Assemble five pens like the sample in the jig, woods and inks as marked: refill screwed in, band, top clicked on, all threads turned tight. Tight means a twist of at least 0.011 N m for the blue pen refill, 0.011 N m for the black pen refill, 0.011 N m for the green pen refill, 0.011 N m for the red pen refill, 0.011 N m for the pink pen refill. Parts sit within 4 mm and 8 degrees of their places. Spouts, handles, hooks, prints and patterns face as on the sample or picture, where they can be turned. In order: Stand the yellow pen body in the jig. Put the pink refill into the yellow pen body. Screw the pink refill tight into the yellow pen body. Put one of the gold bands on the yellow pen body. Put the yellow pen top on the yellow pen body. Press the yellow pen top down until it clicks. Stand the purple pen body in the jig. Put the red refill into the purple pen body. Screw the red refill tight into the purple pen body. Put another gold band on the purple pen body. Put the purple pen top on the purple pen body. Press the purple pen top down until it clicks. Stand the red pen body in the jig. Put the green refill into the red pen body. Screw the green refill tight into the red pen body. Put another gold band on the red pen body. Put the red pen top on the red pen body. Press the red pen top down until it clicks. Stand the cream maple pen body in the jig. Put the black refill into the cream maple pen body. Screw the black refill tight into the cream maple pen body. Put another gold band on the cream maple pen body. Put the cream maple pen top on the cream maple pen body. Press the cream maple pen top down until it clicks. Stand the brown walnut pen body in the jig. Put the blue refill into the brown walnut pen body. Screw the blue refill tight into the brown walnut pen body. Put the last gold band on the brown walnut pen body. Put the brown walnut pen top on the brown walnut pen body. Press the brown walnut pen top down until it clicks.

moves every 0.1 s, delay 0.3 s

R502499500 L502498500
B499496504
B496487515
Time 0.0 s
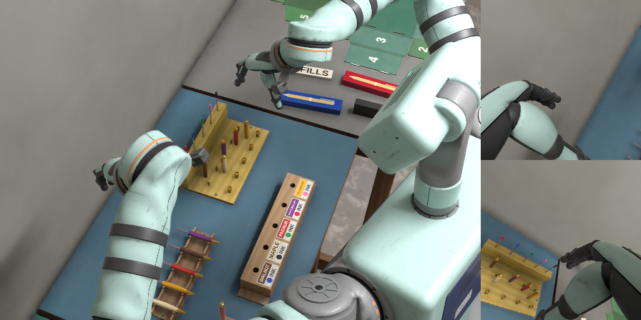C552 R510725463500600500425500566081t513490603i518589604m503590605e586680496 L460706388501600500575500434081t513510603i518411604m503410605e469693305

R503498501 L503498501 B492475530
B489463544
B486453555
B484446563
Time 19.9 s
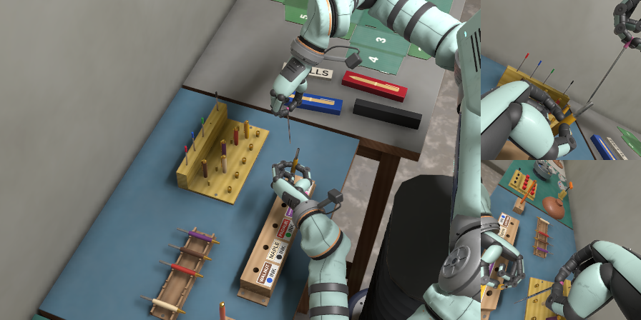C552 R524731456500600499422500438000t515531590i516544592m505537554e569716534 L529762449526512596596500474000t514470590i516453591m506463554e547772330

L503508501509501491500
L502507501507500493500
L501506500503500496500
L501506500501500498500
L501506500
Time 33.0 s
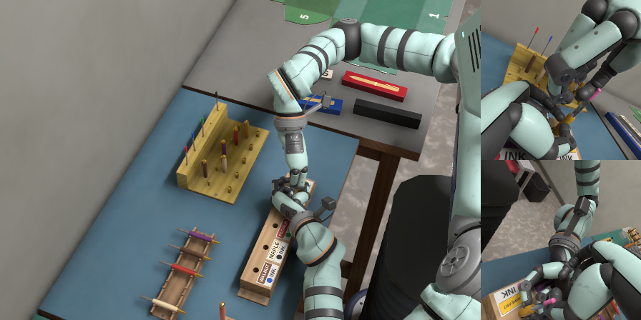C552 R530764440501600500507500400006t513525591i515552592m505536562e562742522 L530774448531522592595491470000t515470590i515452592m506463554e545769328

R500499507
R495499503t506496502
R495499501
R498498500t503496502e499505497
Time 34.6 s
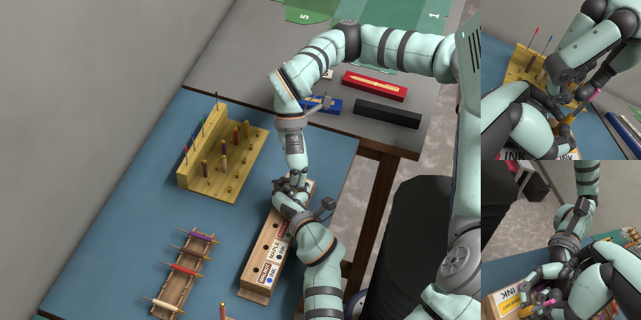C552 R530764440500600500507500400007t512525591i515552592m505536562e562743522 L530774448531522592595491470000t514470590i515452592m506463554e545769328

R502500508t505498501
R499499506
R495499502t506496502
R496498495t505495502
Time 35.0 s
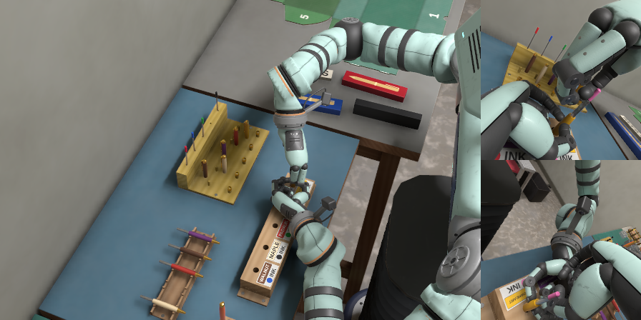C552 R530764443501600500507500400001t512530589i515552592m505536562e563742523 L530774448531522592595491470000t514470590i515452592m506463554e545769328

R500497487
R505497488
R510498494
R510499501t500500499
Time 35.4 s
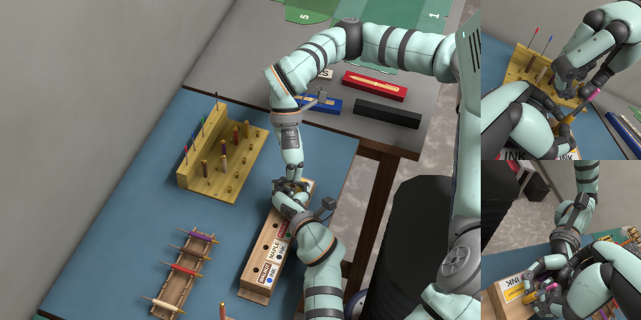C552 R528764443501600500507500400004t517528591i515552592m505536562e563742522 L530774448531522592595491470000t514470590i515452592m506463554e545769328

R506499505t502501499
R504499506t504502499
R503499508
R503500509
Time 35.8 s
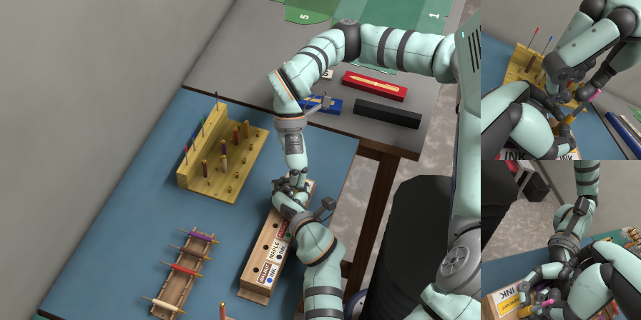C552 R530764440500600500507500400007t513524591i515552592m505536562e562742522 L530774448531522592595491470000t514470591i515452592m506463554e545769328

R503500509t505498501
R500499506
R496499502t506496502
R496499496
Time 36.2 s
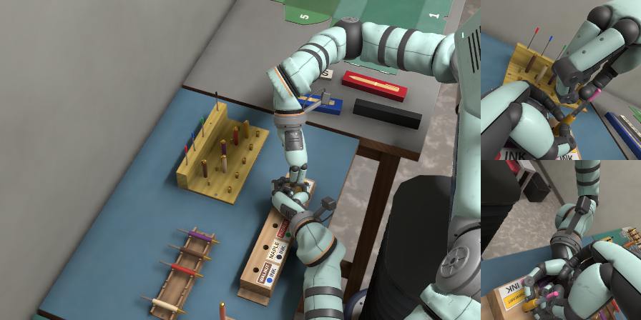C552 R530764443501600500507500400003t513529589i515552592m505536562e563742523 L530774448531522592595491470000t514470591i515452592m506463554e545769328

R500498488t503496502
R505497488
R510498494t500499500
R510499501t500501500
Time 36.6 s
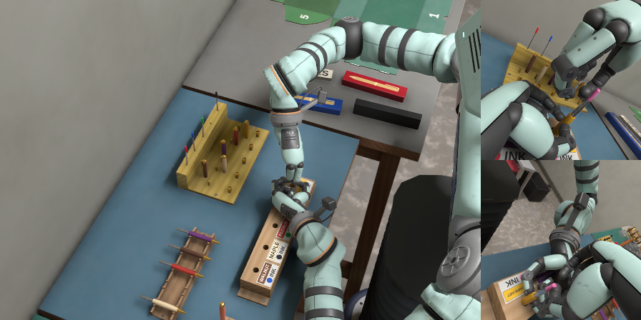C552 R528764443501600500507500400005t517527590i515552592m505536562e563742523 L530774448531522592595491470000t514470591i515452592m506463554e545769328

R506499505t502502499
R504499506
R503499508t504501500
R503500509
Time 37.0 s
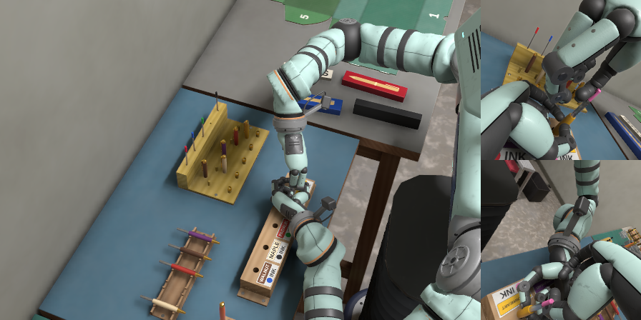C552 R530764440500600500507500400007t514524591i515552592m505536562e562742522 L530774448531522592595491470000t514470591i515452592m506463554e545769328

R503500509t505498501
R500499506
R495499503t506496501
R494499501
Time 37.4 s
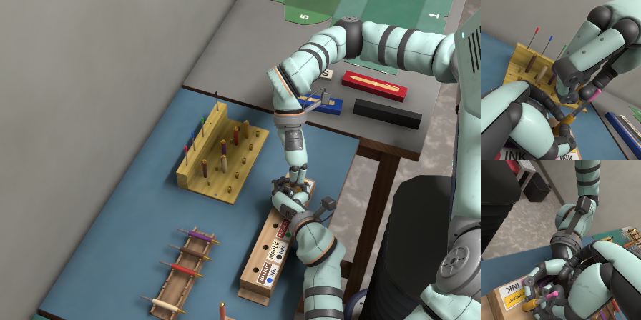C552 R530764443501600500507500400002t513529590i515552592m505536562e563742523 L530774448531522592595491470000t514470591i515452592m506463554e545769328

Rt503496501
hold
Rt499498501
hold
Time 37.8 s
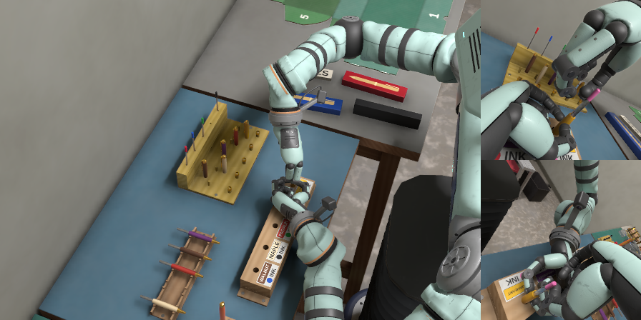C552 R527764444501600500507500400004t518527590i515552592m505536562e563742523 L530774448531522592595491470000t514470591i515452592m506463554e545769328

R502498495t498499501e498505495
R504497487t498501500
R507497488t498502500
R511498494t498502499
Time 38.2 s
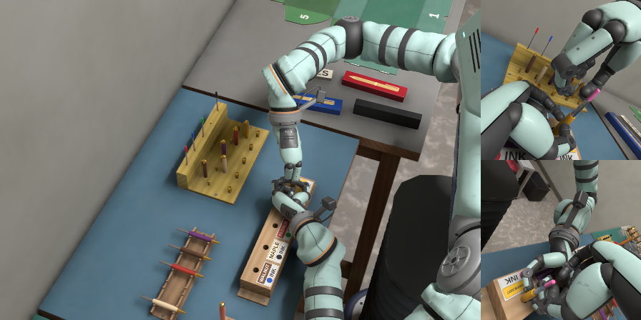C552 R527764444500600500507500400006t518525591i515552592m505536562e563742523 L530774448531522592595491470000t514470591i515452592m506463554e545769328

R510499501
R505499505
R503499506
R502500507t504501500
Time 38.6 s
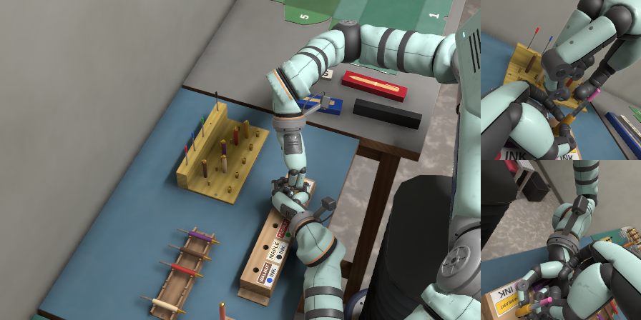C552 R529764440500600500507500400006t514526591i515552592m505536562e562743521 L530774448531522592595491470000t514470591i515452591m506463554e545769328

R502500508
R502499509t505499501
R499499506t505497501
R495499502
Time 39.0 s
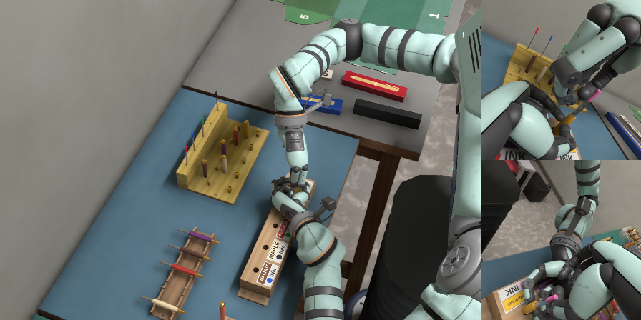C552 R530764442500600500507500400003t512529590i515552592m505536562e563743523 L530774448531522592595491470000t514470591i515452592m506463554e545769328

R496498495t505496502
R499497487t503496502
R505498488
R511498494t498500500 Li501505498
